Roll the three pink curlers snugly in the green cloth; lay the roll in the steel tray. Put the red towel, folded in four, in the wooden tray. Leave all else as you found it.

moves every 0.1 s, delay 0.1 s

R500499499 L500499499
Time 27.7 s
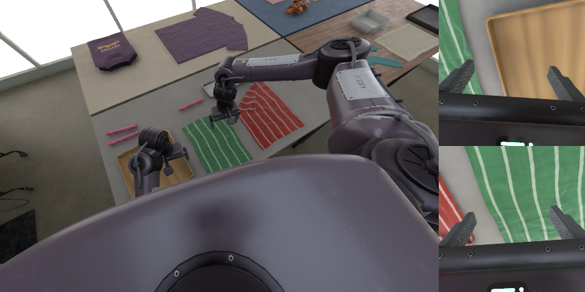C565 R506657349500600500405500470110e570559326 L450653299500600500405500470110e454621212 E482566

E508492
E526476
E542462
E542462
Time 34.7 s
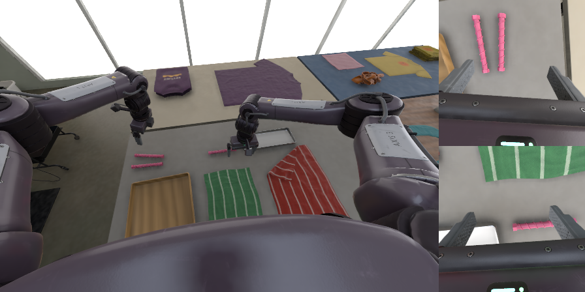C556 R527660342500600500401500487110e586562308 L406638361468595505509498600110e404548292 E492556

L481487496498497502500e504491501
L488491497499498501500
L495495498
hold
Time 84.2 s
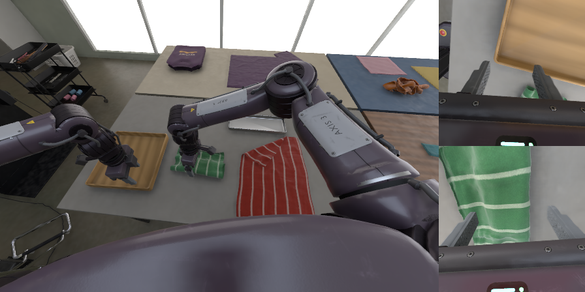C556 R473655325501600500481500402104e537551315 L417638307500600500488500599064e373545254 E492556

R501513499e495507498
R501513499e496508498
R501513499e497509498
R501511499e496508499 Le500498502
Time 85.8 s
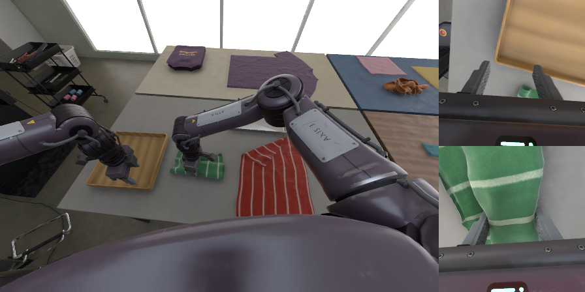C556 R473664325500600500481500402060e535556314 L417638307500600500488500599064e373544254 E492556

hold
hold
hold
R501500500
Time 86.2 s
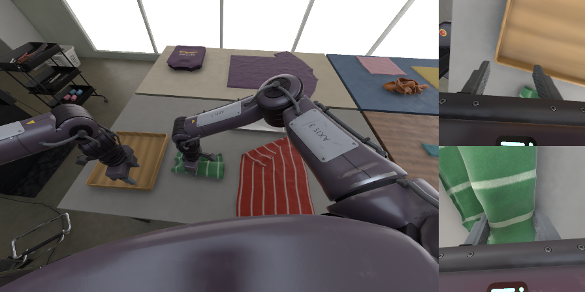C556 R473664325500600501481501402060e535556315 L417638308500600500488500599064e373544254 E492556

hold
hold
hold
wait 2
R503487500
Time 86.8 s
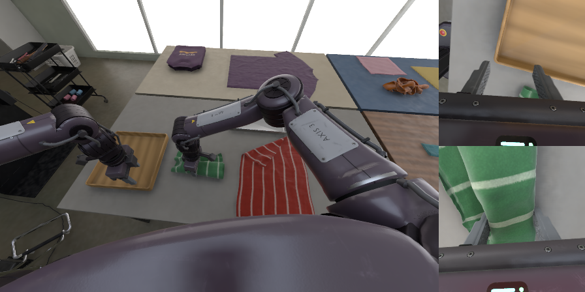C556 R473664325500600500481500402060e535556315 L417638308500600500488500599064e373544254 E492556

R506474502
R517467507
R529468513499499500500
R538476518e533478504
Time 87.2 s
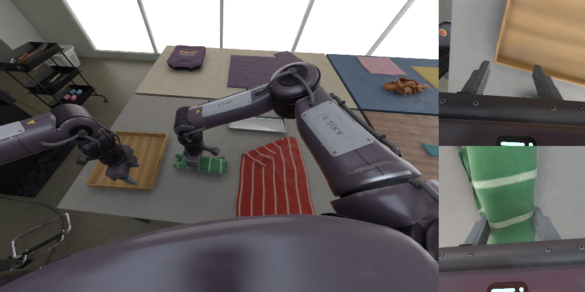C556 R480652329500600501482501402060e545548317 L417638308500600500488500599064e373544254 E492556

R543485520499499500500
R545491521 L501499499
R545493522499499500500
R545494522
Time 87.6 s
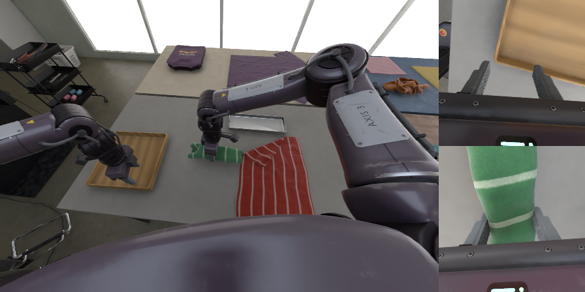C556 R498647338500600500483500401060e560542316 L416638307500600500488500599064e372544254 E492556

R545495522500499500500e528493496
R546496522e525494495
R546496522499499500500e525495494
R546497522499499500500e522498494
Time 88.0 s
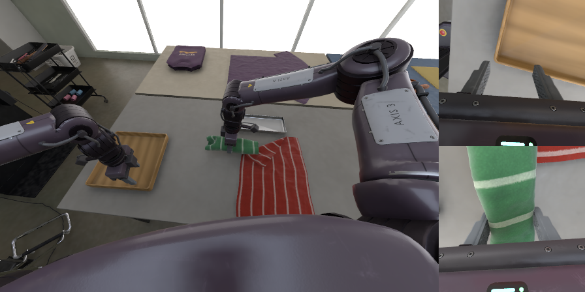C556 R518646348500600500485500401060e574539314 L416638307500600500488500599064e372544254 E492556

R546498523500499500500
R545499522500499500500e520505494
R545499522499499500500e519507494
R546500522499499500500e516511495
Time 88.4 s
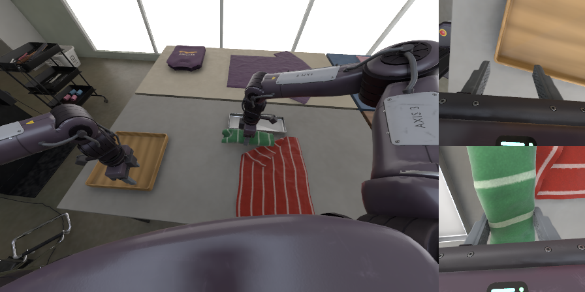C556 R538645358500600500486500401060e584540310 L416638307500600500488500599064e372544254 E492556

R544499521e512510496
R536499516500499499500
R525499512
R513499506
